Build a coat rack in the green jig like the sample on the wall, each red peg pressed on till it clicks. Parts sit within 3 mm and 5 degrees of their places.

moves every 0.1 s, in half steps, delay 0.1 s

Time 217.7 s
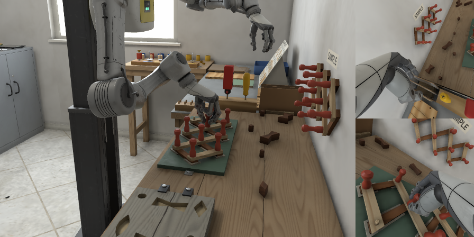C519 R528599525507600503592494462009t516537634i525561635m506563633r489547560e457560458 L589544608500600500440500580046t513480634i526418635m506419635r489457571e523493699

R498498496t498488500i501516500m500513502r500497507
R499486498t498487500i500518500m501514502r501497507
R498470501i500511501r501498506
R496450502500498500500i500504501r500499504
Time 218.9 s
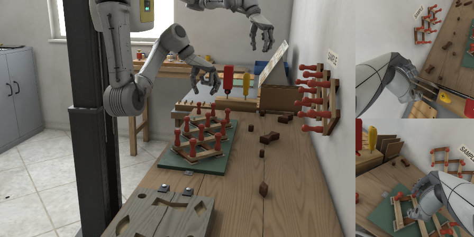C519 R525578552503600502599498488042t514522634i526580636m507580635r489544571e460569485 L589544608500600500440500580046t513480634i526418635m506419635r489457571e523493699

R491534611499472503500e544502549
R493534601499478503500e542498545
R493532590501482502500e531496545
R492530574501486502500e518498538
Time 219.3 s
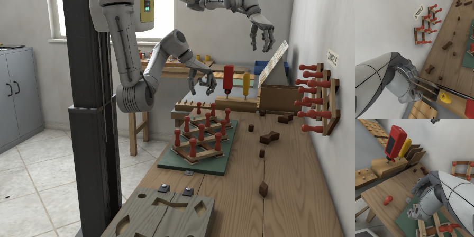C519 R524586575501600500600499506042t514522634i526580636m507580635r489544571e466570498 L590544607500600500440500580046t513480634i526418635m506419635r489457571e523493699

R493528558501490502500e512498530
R495526537502494499500e507500517
R496524518
R498514505
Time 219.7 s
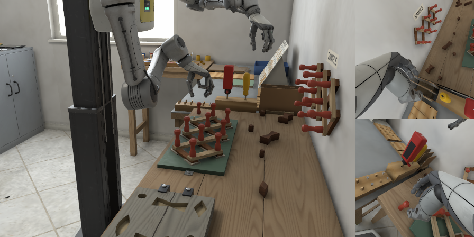C519 R523591586500600499599500513042t514522634i526580636m507580635r489544571e469570505 L589544608500600500440500580046t513480634i526418635m506419635r489457571e523493699

R498504501
hold
hold
R496520497t500501500i500498500m500498500
R496542497t501505500i500494500m500495500
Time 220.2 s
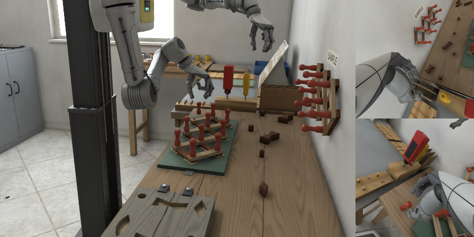C519 R523593587501600500599499513042t514522634i526580636m507580635r489544571e469570505 L589544608500600500440500580046t513480634i526418635m506419635r489457571e523493699

R498548496501500502500t501508500i500491500m500492500
R498542496t502510500i500490500m500490500
R498530496t502510501i500489500m500489500
R497516499t501509501i500494500m500490500
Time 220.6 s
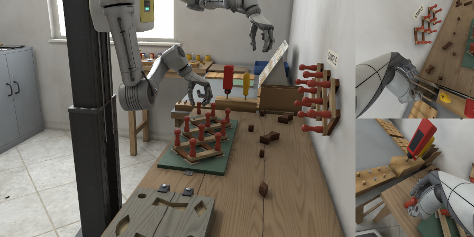C519 R523601587500600500599500513029t515528634i526573636m507573635r489544571e467570503 L589544608500600500440500580046t513480634i526418635m506419635r489457571e523493699

R497506499t501508500i500494500m500495500
Rt501503500i500496500m500496500
Rt500502499i500498499m500499499
Rt500506498i499497499m500496499r500500499
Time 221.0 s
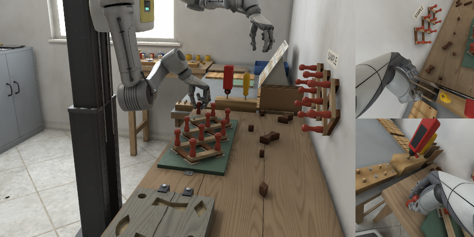C519 R523604587500600500599500513009t516538635i526564636m507563635r489544571e466571503 L589544608500600500440500580046t513480634i526418635m506419635r489457571e523493699

Ri499498499r500500497
Rt500504499i499499500m500497499
Rt500504499r500500497
R499496498t500506498i500498499m500496498r500500497
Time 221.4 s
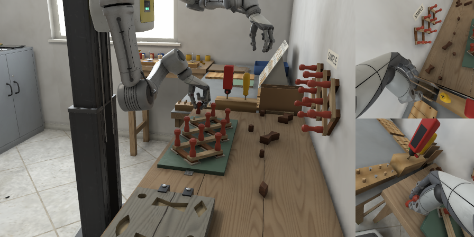C519 R523604587500600500599500513006t517540634i525561635m507562636r489544568e466571503 L589544608500600500440500580046t513480634i526418635m506419635r489457571e523493699

R498486496t500507498i500497499r500500497e511498499
R496472493t500507498r500500497
R494460480499502498500t500507498r500501497
R491454462499506498500t500506498r500501497
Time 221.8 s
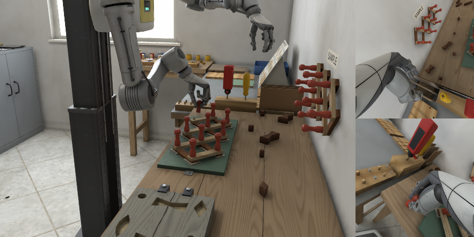C519 R523602587500600500599500513005t517540634i525561635m507562635r489544565e467570502 L589544608500600500440500580046t513480634i526418635m506419635r489457571e523493699

R487454437496512497500t500507498m499495498
R484460415495516496500t500508498i499497499r500501498e477500458
R482472403495520496500t500509497m499494497e474498446
R482484398494522497500t500509497r500501499e467496443
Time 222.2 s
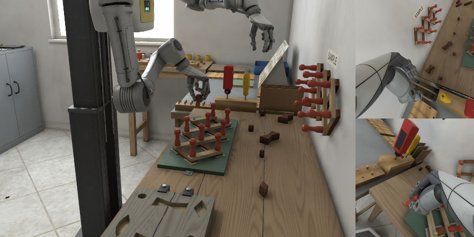C519 R521592574502600499600498505005t517540634i525561635m507562635r489545562e463571496 L589544608500600500440500580046t513480634i526418635m506419635r489457571e523493699

R482492403494520497500t500509497i499496498r499501499e465496446
R483496416494516497500t500509497e468494449
R486498431495512498500t500509497e474492455
R490502442497510499500t500509497i500496499e479490461
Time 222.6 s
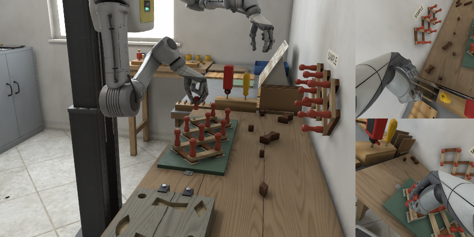C519 R518590554504600495600495491004t517541634i525560634m506561635r489546560e456570484 L589544607500600500440500580046t513480634i526418635m506419635r489457571e523493699

R494508458t499507498i500497500m500495498
R494510472t499505499i500498500
R494506485t499505498m500496498
Rt499506498
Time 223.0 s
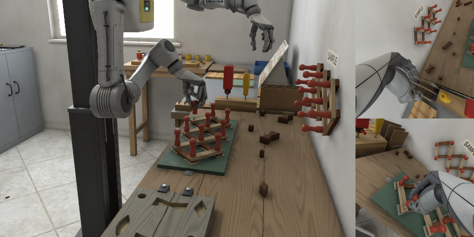C519 R516591545504600494599495487004t517540634i526560635m506561635r488546560e452568476 L589544608500600500440500580046t513480634i526418635m506419635r489457571e523493699

Rt499506498r501500501
Rt499506498
R499500498t499506498
R498504496504500498500t499506498
